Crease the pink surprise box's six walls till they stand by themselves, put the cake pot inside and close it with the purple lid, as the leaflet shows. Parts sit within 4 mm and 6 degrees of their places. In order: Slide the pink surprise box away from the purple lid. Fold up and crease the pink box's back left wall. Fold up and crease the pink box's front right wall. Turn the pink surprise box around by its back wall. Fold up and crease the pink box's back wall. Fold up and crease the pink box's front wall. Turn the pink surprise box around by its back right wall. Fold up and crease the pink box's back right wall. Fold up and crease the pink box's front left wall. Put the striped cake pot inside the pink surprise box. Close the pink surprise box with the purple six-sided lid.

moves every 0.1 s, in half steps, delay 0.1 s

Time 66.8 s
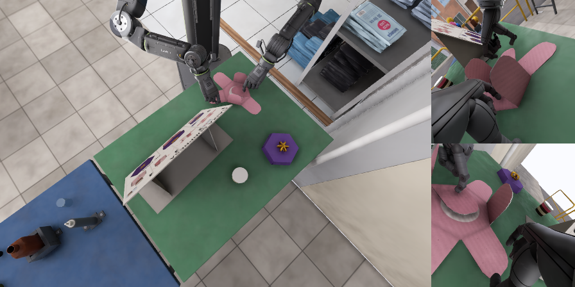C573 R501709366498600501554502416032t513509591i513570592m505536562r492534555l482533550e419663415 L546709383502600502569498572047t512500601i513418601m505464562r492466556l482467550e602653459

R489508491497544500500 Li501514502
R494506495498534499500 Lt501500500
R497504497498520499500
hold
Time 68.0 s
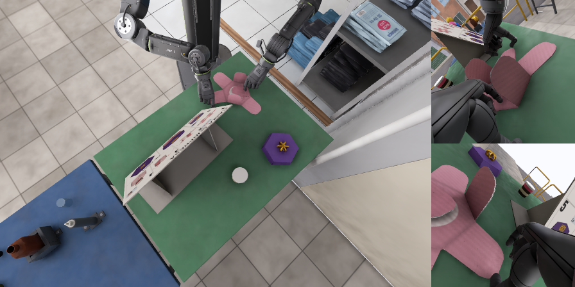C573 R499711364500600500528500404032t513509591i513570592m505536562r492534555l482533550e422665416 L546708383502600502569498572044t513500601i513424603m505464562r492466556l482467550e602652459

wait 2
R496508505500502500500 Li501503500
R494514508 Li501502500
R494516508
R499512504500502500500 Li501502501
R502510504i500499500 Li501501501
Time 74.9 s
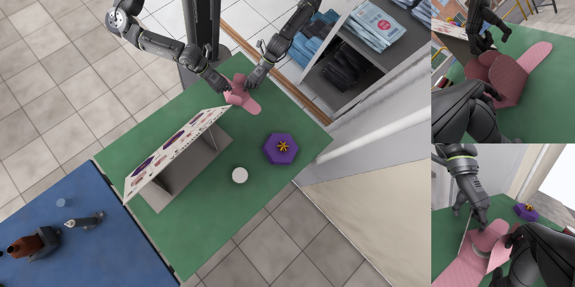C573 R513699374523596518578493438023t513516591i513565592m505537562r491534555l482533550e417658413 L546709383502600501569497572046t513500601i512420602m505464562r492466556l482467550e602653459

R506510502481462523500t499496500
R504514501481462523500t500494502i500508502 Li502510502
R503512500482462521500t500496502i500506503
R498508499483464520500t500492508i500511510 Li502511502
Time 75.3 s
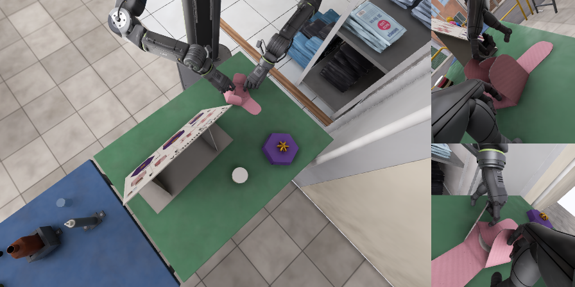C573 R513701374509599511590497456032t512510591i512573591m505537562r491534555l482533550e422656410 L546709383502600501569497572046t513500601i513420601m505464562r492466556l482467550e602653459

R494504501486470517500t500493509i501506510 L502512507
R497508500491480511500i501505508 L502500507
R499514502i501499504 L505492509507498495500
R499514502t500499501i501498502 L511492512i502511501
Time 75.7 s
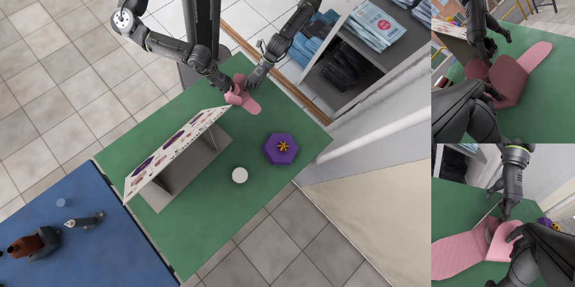C573 R512702374496600502597505475046t513502599i513584601m505537562r491534555l482533550e425654409 L546709383502600502569497572046t513500601i512420602m505464562r492466556l482467550e602652459

R494510501i500496501 L518496510i501504500
R492506501i500496500 L521506509i499496499
R492502501i500496500 L519512508i498491499
R492494501i500497499
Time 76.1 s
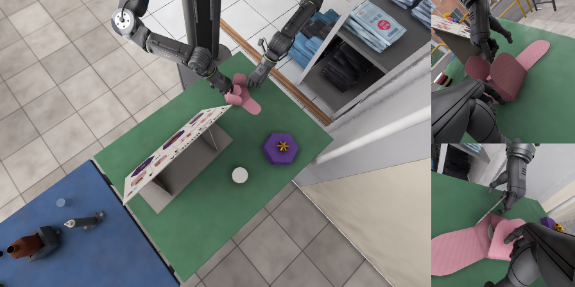C573 R512705374495600501597505478046t513500601i513581604m505537562r491534555l482533550e424655409 L549708385504600504568494573041t513500601i515430603m505464562r492466556l482467550e604652461

R490486499t499500500 L505506504i499495499
R488484498i500499499 Lt499500500i499497499
R488488498i500500499
R491492498i500501499 Li500497500
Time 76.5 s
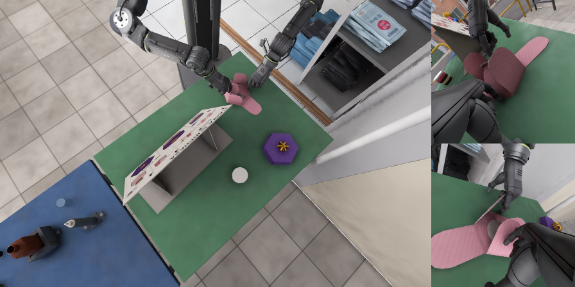C573 R510703373495600501597505477044t512500601i513577603m505537562r491534555l482533550e423654409 L550709386504600504568494573044t513500601i513423602m505464562r492466556l482467550e604652462

Rt501500500i500501499 Li500497500
Lt501500500
Ri500501499
Ri499502499
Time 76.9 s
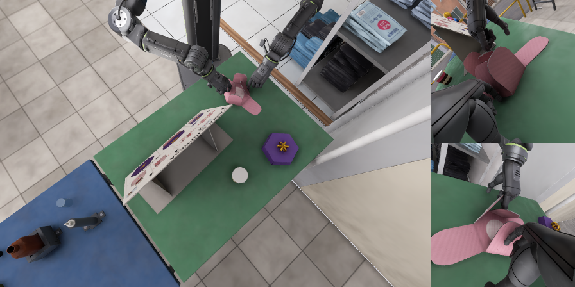C573 R509702373495600501597505477044t512500601i513577602m505537562r491534555l482533550e422654409 L550709386504600504568494573044t512500601i513422602m505464562r492466556l482467550e604652462

R502502504 Li500497500
R508508506498502499500
R514516509e510504498 Li500496500
R510524506i500501501
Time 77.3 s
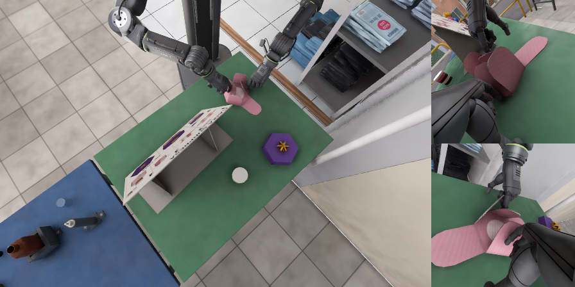C573 R510703373495600501597505477045t513500601i512579601m505537562r491534555l482533550e422654409 L550709386504600504568494573044t513500601i513422602m505464562r492466556l482467550e604652462

R503530503500502500500 L499490502499500502500
R499536502 L503458503498502506500
R497534500i501500501 L502422501497502513500
R497524503i501499500 L494396498495502519500i500501500
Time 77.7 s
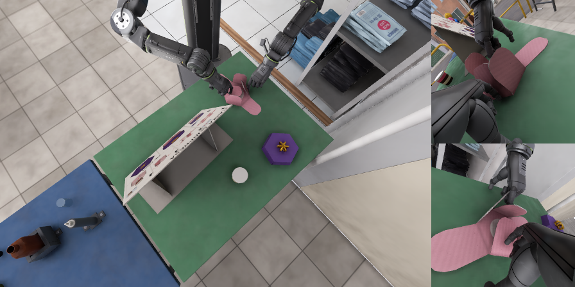C573 R511708374495600501597505476045t513500601i512580602m505537562r491534555l482533550e424656409 L550708386503600504568495573046t513500601i513419602m505464562r492466556l482467550e605652462

L478398495495500522500i500502500e511470499
L459428487496500517500i500503500
L450460485498500509500
R497514500i502498502 L461484488
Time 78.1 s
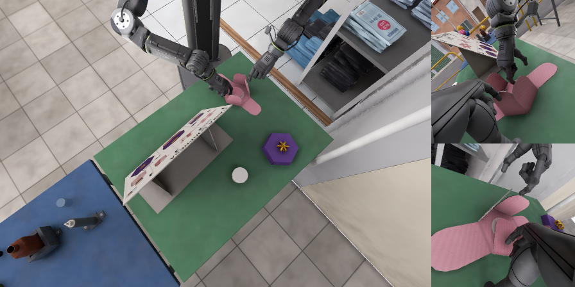C573 R511709374497600500597503476045t513501601i511580601m505537562r491534555l482533550e423657410 L548692385493600501569504572045t513500601i513420602m505464562r492466556l482467550e607647463

Ri502498502
Ri502497502
hold
Ri502497502
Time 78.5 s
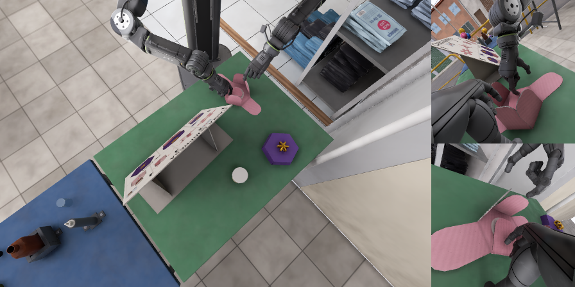C573 R511709374498600500597502476045t513501601i512580601m505537562r491534555l482533550e423657410 L542689383491600500569506572045t513500601i513421602m505464562r492466556l482467550e605646460

hold
hold
Ri502497502 L497512497
L494528495499500502500
L503532497
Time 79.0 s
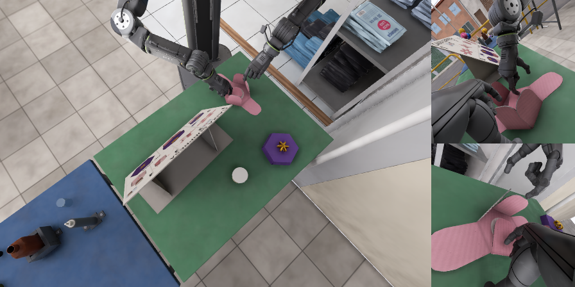C573 R511708374498600500597502476045t513501601i513579602m505537562r491534555l482533550e423657410 L542690383491600500569506572045t513500601i513422602m505464562r492466556l482467550e605647460

L520520504
Ri501496501 L534508510
L535500511
L528498507
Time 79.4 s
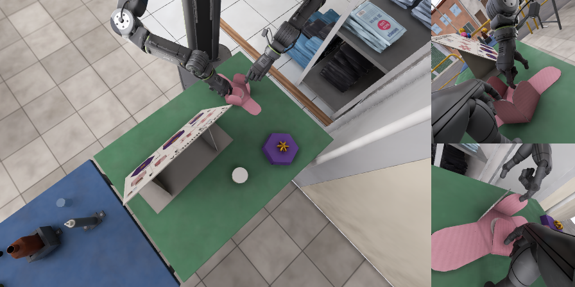C573 R511708373498600500597502476045t513501601i513579602m505537562r491534555l482533550e423657410 L544694383490600500569507572045t513500601i513422602m505464562r492466556l482467550e606649461

L515494504
L504478501504500495500
L498458499505500488500t499499499i500501498
L504454470504500485500t500497499i500502500
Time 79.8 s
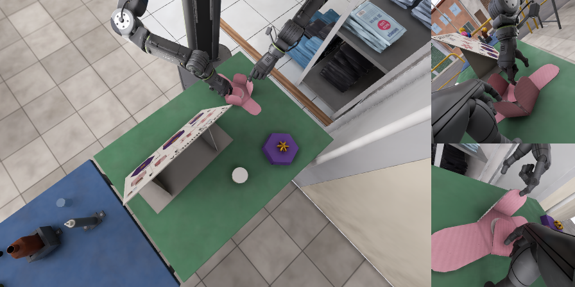C573 R511708374498600500597502476045t513501601i512579602m505537562r491534555l482533550e423657410 L548692384491600500569506572045t513500601i513422602m505464562r492466556l482467550e607648463

L519468430t500494500i500506500m500500498r500500498l501500499
L530488395499500494500t500499497i500501498m499500500r499500500l501500500e447484432
L535504380t500498500i500503500
Ri502496501 L522532393497500497500t500497500i500502500m500500498r500499498l500500498
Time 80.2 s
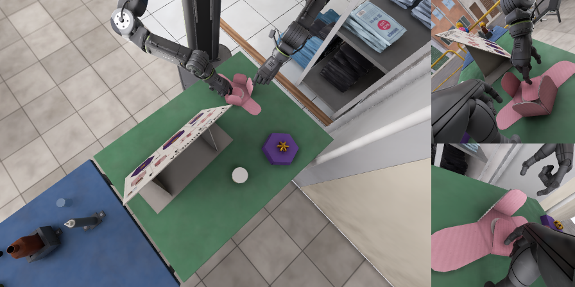C573 R511708374498600500597502476045t513501601i512579602m505537562r491534555l482533550e423657410 L552687372497600502569500572039t513496599i513426600m505464562r491467555l482467549e603644455

L503564412495500496500t500501499i500499499m500500501r500500501l500500501
L486588439r500500501
Ri502495501 L476594460497498495500l500500501
L475586474
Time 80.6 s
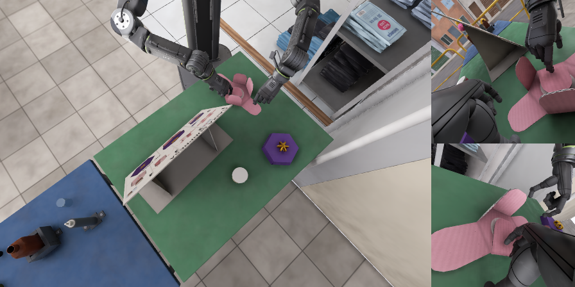C573 R511709373498600500597502476045t513501601i513579602m505537562r491534555l482533550e423657410 L553695359498600501570500572039t513496599i513426600m505464562r491466555l482467550e590646445

Ri501495501 L477574481i500499500
L483562489
L491548495t500499499i500501499
L497534500t500494493i500507492
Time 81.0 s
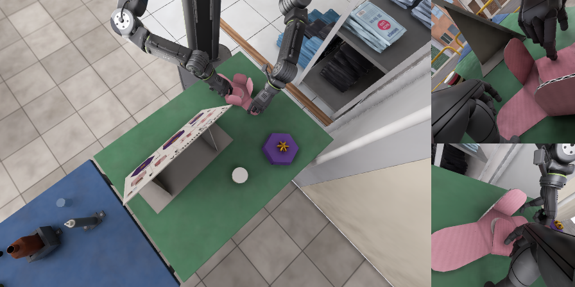C573 R511709374498600500597502476045t513501601i513579601m505537562r491534555l482533550e423657410 L549709354500600501569500572041t513497598i513424599m505464563r491466556l482467550e580652441

L500522500t500488493i500512493
Ri502494502 L500518500t501488494i501511494
Ri502494502 L500514500t501490498i500499500
Lt499496499i500503500m500500499r500500499
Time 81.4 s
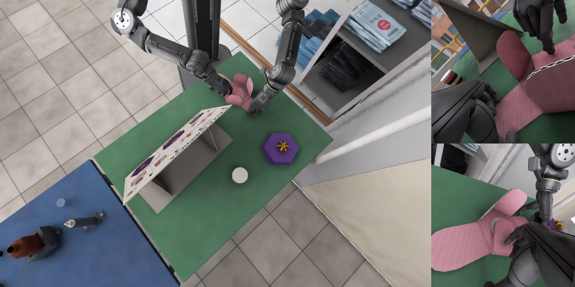C573 R511709374498600500597502476045t513501601i512580602m505537562r491534555l482533550e423657410 L549712355500600500569500572033t513492592i513429592m505464563r491466556l482467550e578654441

Lt499496499i500504500m501500497r500500497l500500498
hold
Ri502493502 Lm500500497
Lm500500497r500500498l501500498
hold
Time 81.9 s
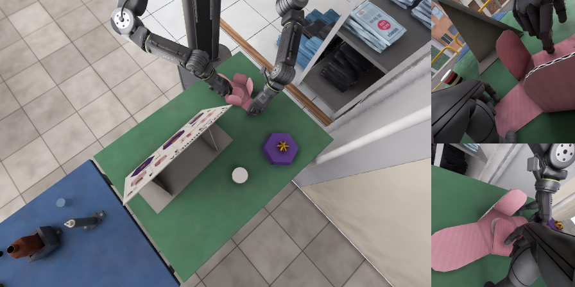C573 R511709374498600500597502475045t513501601i512579602m505537562r491534555l482533550e423657410 L549712355500600500569500573033t513492591i513429592m506464560r491466553l482467548e578654441

Ri503493501
Lm500500498r500499498l500499498
R493506499
R487492500
R481482497
R478476495
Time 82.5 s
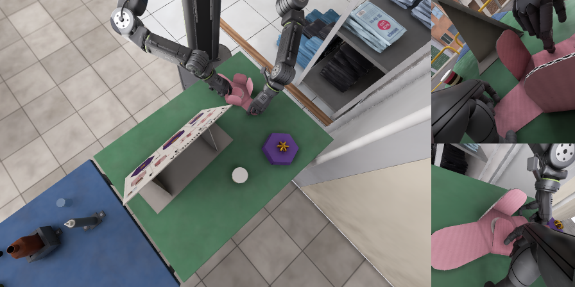C573 R510708374497600500597503476044t513501601i514577603m505537562r491534555l482533550e423656410 L549712354500600500569500572033t513492591i513429592m505463556r492466550l482466545e578654441

R485464496503500497500i500499500
R496450499505498488500i498504499
R504434501507498482500i498506499
R509426502507500480500
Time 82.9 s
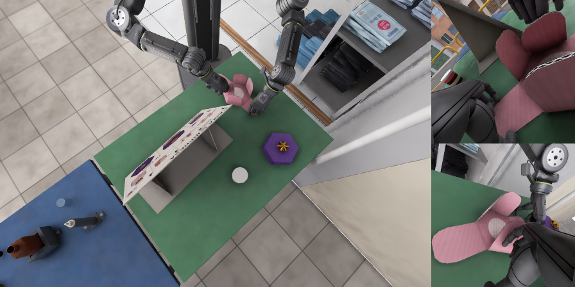C573 R508704373497600501597503476042t513501601i515572603m505537562r491534555l482533550e420654410 L549712354500600500569500572033t513492591i513429592m505463556r492466550l482466545e578654441

R517432504506500484500
R525448508
R534480510
R538516511
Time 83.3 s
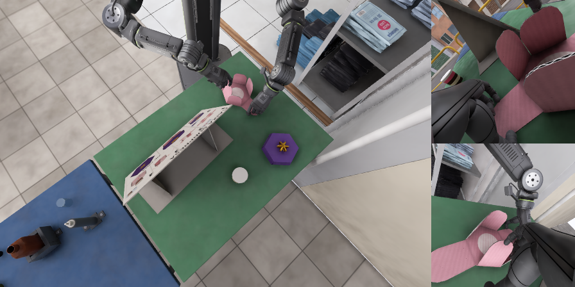C573 R510692374507600505597494476044t513501601i513578602m505537562r491534555l482533550e419652410 L549712354500600500569500573033t513492591i513429592m505463556r492466550l482466545e578654441

R517528504
R485520496
R461504488
R452500486
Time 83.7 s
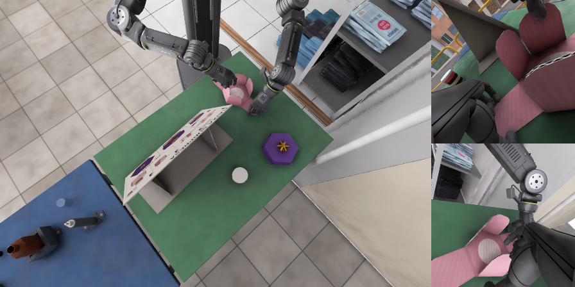C573 R514693375508600505597494476045t513500601i513578602m505537562r491534555l482533550e421653409 L549712354500600500569500572033t513492591i513429592m505463556r492466550l482466545e578654441

R462498489
R480494493
R496478499498500506500e499480492 L505508509500490500500
R503458500495500512500 L515506520500476500500e545500522
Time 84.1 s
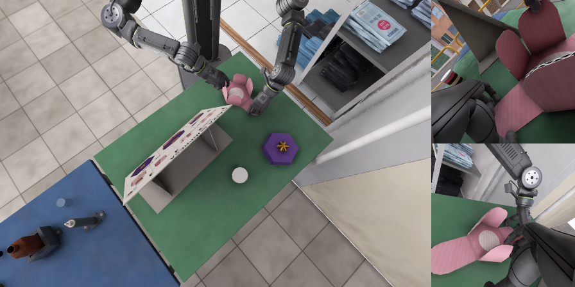C573 R507693373508600505597493476045t513500601i513578602m505537562r491534555l482533550e417652411 L549712354500600500569500573033t513492591i513429592m505463556r492466550l482466545e578654441

R506456502496500515500 L521504531500464500500
R506470505497500513500 L528504539502458501500
R506486508498500509500 L527504543502456501500r500499499
R505496507498500506500 L525504545502456501500t501498500
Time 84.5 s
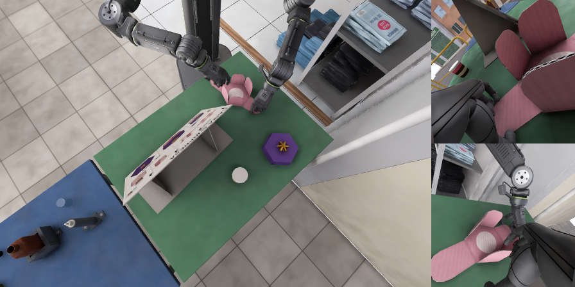C573 R507687372502600503597499476045t513500601i513578602m505537562r491534555l482533550e418648408 L550712357500600499558500581033t512491591i513427592m505463556r492466550l482466545e587653446

R503498505498502506500 L521504544503456500500
R503498505498502506500 L520506545503456500500
R503498505498502506500 L517506545503456500500
R505498504498500506500 L513506547500456500500
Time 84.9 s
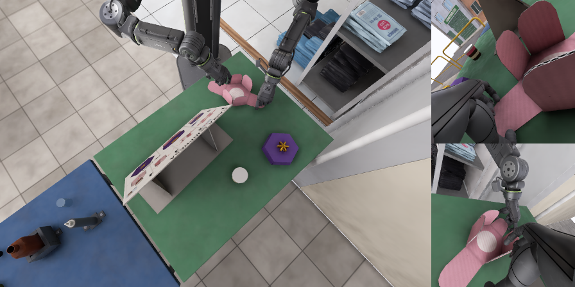C573 R508686373498600502597503475045t513500601i513578602m505537562r491534555l482533550e419647408 L555712364500600500532500595033t513491591i513428592m505463556r492465549l482466545e595653452

R506518505499500504500 L510506547501456498500
R509548505 L508506546501456498500e516512524
R512574505 L506506546503456500500e512512520
R513584506 L503506547502456501500e507514516
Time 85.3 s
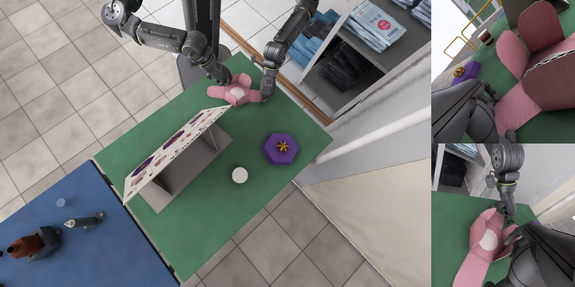C573 R509689374495600501597505475045t513500601i513578602m505537562r491534555l482533550e420648407 L557712371500600499507501600033t513491591i513427592m505463556r492465549l482466545e599655457

R512576505 L500506547502456501500
R510566506 L498504546501456498500
R506544505 L496504536501466498500
R503522503
